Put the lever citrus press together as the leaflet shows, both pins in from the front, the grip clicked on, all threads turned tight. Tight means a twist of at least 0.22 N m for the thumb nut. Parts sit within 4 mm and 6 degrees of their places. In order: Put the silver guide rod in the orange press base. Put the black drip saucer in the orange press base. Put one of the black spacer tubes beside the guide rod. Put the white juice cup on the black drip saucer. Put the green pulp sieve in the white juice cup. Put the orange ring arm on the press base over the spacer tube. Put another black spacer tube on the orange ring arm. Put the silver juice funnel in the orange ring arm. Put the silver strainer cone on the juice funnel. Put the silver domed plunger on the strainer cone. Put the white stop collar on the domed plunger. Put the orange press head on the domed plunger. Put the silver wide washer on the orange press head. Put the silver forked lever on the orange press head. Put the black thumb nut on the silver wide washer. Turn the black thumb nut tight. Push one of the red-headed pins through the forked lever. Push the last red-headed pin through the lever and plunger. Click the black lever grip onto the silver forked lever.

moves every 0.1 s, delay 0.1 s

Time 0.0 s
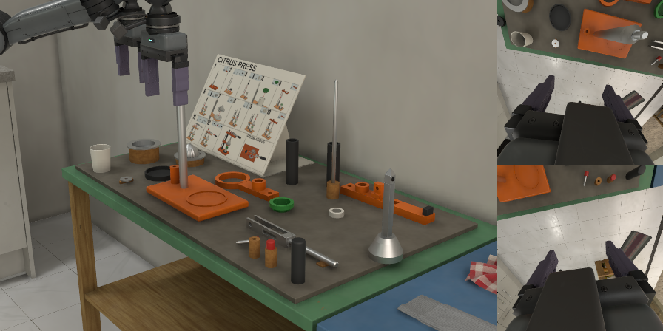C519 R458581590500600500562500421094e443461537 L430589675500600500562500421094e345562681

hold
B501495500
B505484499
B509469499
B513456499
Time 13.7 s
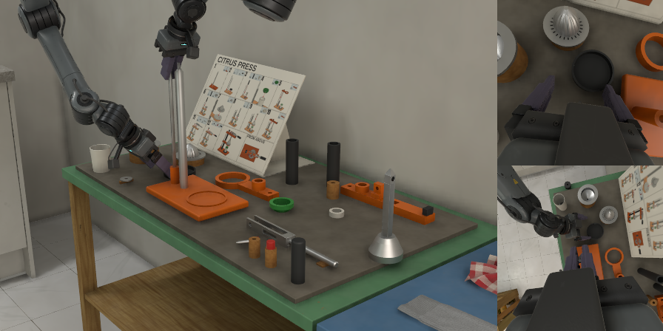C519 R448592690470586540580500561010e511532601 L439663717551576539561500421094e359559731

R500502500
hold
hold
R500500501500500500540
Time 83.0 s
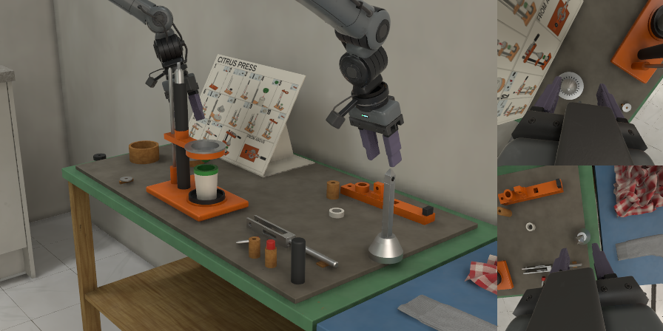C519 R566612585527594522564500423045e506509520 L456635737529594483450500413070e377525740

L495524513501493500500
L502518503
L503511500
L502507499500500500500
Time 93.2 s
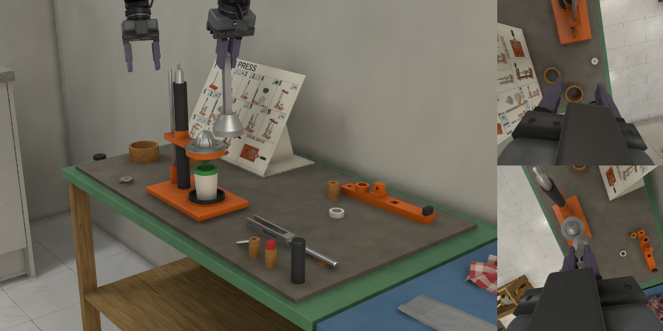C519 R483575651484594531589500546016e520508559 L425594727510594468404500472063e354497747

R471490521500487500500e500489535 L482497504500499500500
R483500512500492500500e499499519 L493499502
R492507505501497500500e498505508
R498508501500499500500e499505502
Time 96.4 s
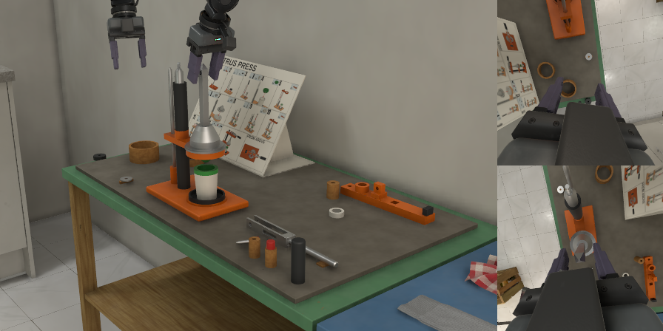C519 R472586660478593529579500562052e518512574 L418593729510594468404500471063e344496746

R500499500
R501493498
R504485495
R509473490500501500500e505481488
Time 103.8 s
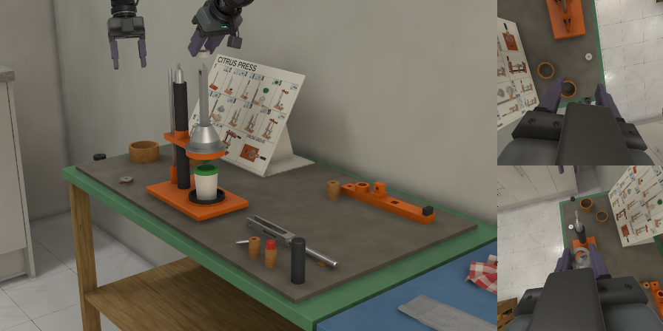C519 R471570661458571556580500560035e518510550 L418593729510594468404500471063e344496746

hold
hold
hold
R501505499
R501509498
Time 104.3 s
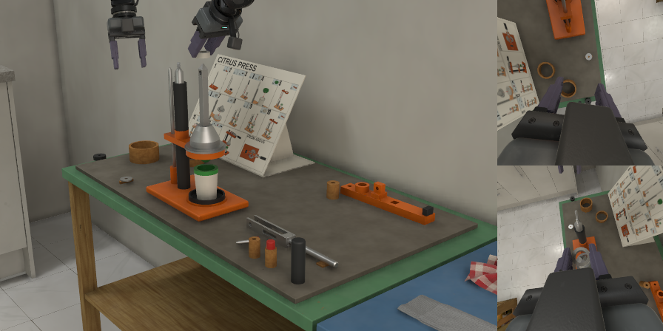C519 R471571661458571556580500560035e518510550 L418593729510594468404500471063e344496746

R501510499501500501500
R501510500
R500510500500500500500
R500510500
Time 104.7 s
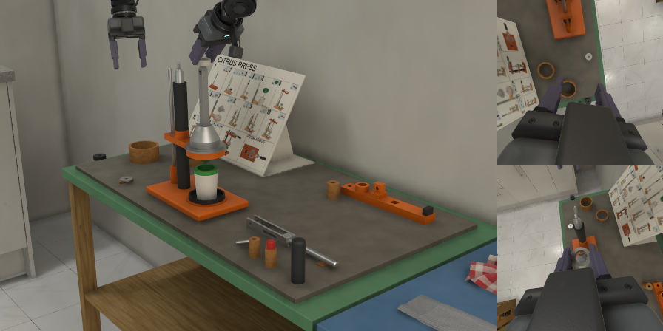C519 R471575660457571557580500560035e517513549 L418593729510594468404500471063e344496746

R500512500
R500515500
R499523500
R499531500e497511504
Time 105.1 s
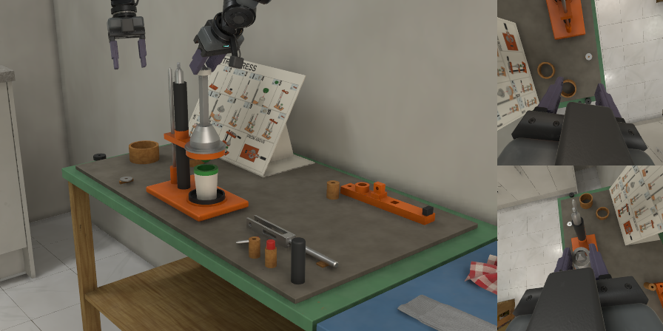C519 R471583660457571556580500561035e516517550 L418593729510594468404500471063e344496746

R500536500
R500537500
R499538500
R500536501
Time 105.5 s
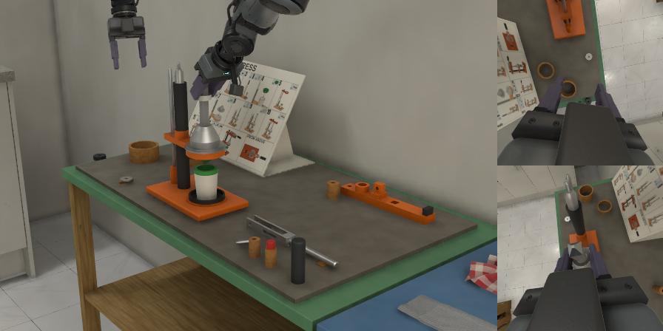C519 R471600661457571556579500561035e514524552 L418593729510594468404500471063e344496746

R500531500
R500524500
R500515500
R500507500
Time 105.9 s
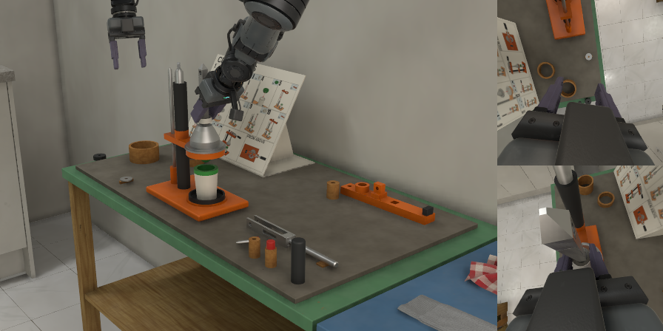C519 R471610661457571556580500561035e512528554 L418593729510594468404500471063e344496746

R501503500
hold
hold
R500500500500500500520
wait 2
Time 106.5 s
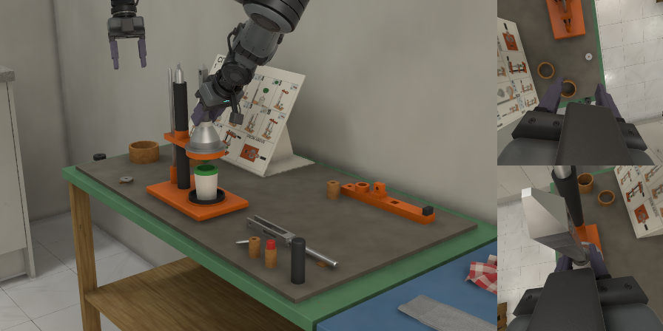C519 R471611661457571556580500561035e512529555 L418593729510594468404500471063e344496746

hold
hold
hold
R501499499
R503495496
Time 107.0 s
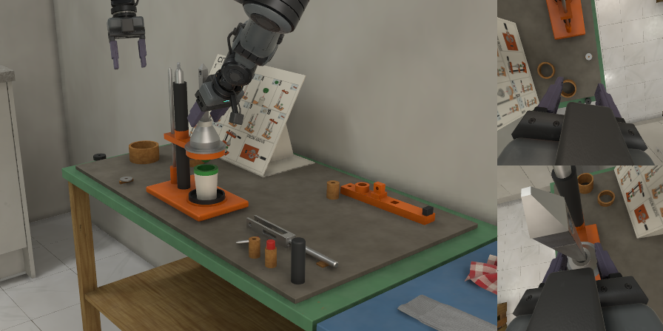C519 R471611661457571556580500561055e512529554 L418593729510594468404500471063e344496746

R507489491e504489491
R517484482499500499500e506482483
R527484473497500498500e505478476
R537498468494499496500
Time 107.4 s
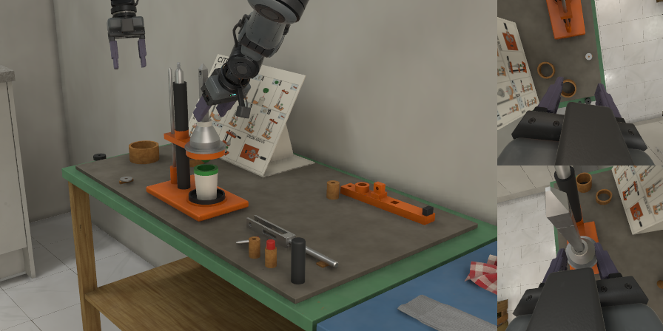C519 R476606655458572556580500560055e513525550 L418593729510594468404500471063e344496746

R546515468492499494500
R549524468490499493500
R550527467490499492500
R550527467490499492500
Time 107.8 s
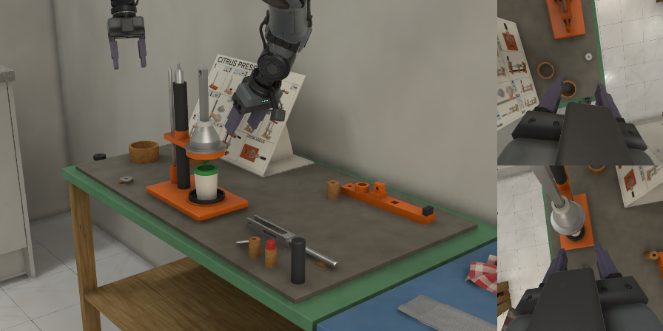C519 R496613640465582545579500561055e514518544 L418593729510594468404500471063e344496746

R550527467489499491500e504494507
R550526468489499491500e504495510
R549525469490499492500e503499511
R544523471491499493500e502501512
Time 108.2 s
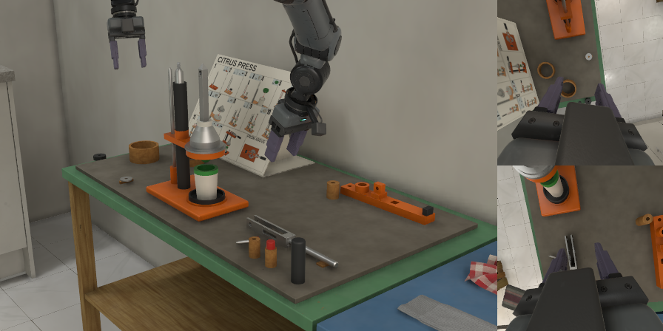C519 R519624625475592531578500563055e515516546 L418593729510594468404500471063e344496746

R539520474492499493500
R528514482494499495500
R517509489496500497500
R508504495
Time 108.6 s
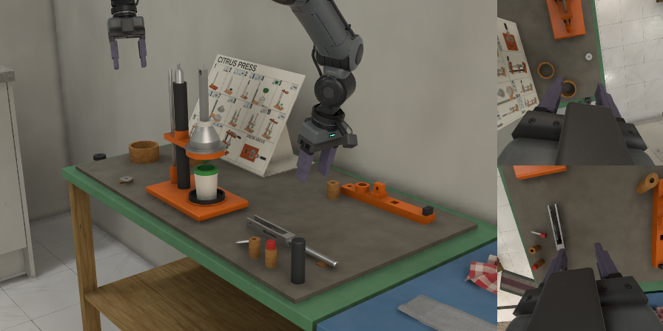C519 R534632616482596521577500564055e516517551 L418593729510594468404500471063e344496746

hold
R499500500500500499500
hold
R500500501
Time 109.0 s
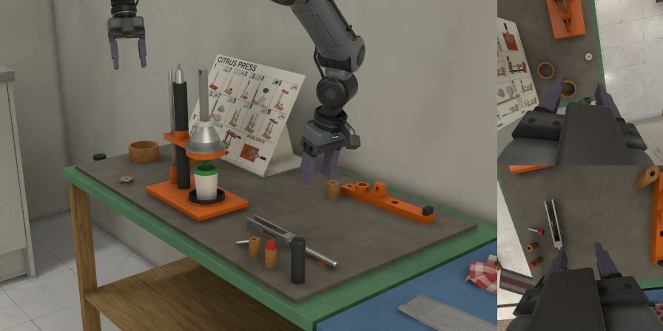C519 R535633615484597520577500564055e516518551 L418593729510594468404500471063e344496746

B501501500
B507500500
B519500500
B532500500
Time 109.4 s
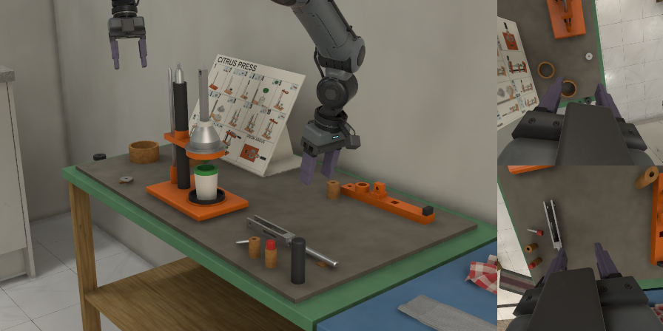C519 R536633616484597520577500564055e517518552 L419593730510594468404500471063e345496747

B543500500
B552499501
B558499501
B561499500
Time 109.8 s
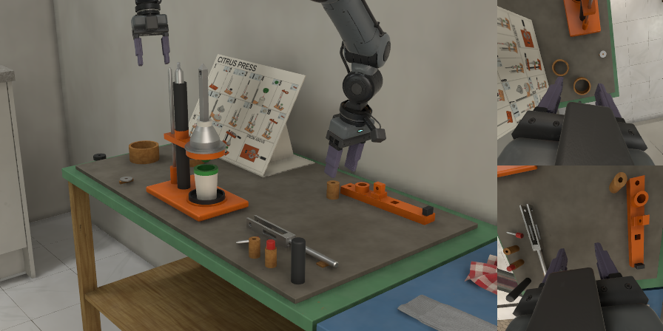C519 R552633628484597520577500564055e531518563 L436593742510594468404500470063e359496757

B561500500
B558500501
B551500501
B542499500
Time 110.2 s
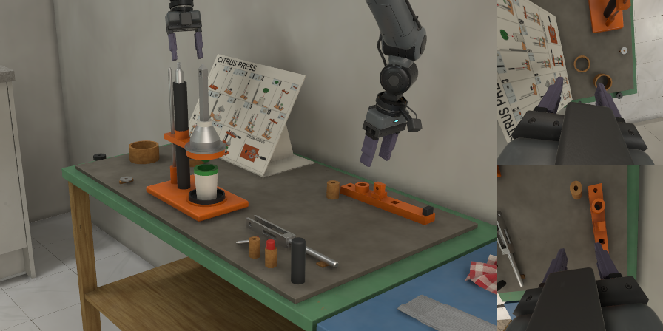C519 R574633645484597520577499564055e553518579 L457593758510594468405500470063e381496773

B532499500
B520500500
hold
hold
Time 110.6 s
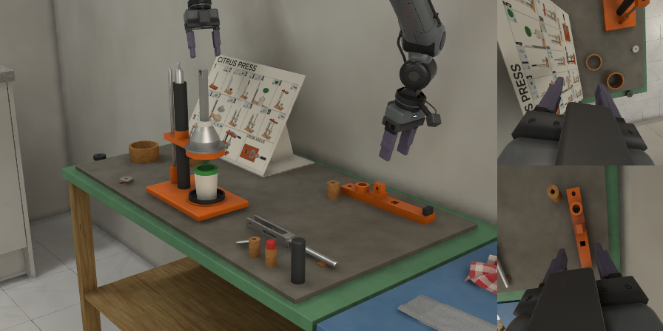C519 R584632652484597520577499564055e565518588 L467593766510594468404500470063e393496782

hold
hold
hold
hold
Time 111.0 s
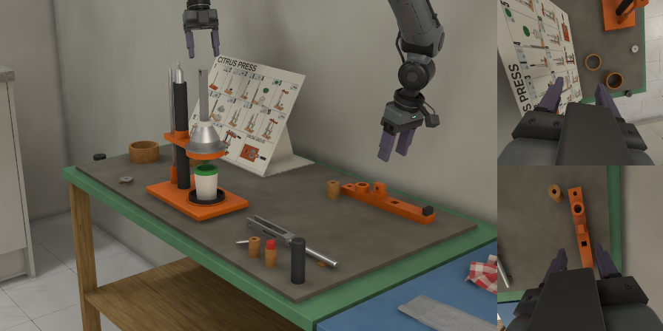C519 R583633652484597520577500564055e565518588 L466593765510594468405500470063e393496782

R500501500
R501505500
R502512500
R504522500
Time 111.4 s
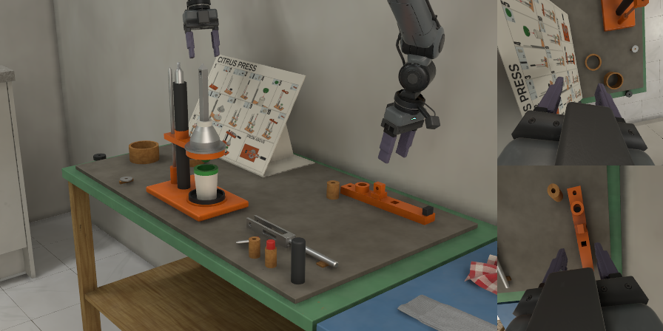C519 R584634652484597520577500564055e565518589 L466593765510594468405500470063e393496782

R505529499
R503528500
R501523501
R500515502
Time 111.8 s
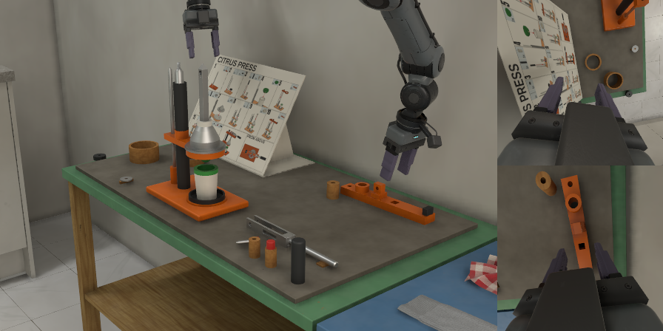C519 R585646652483596520577500564055e563525595 L466593765510594468405500470063e393496782

R499509501
R499505501
R500503500
R500502501
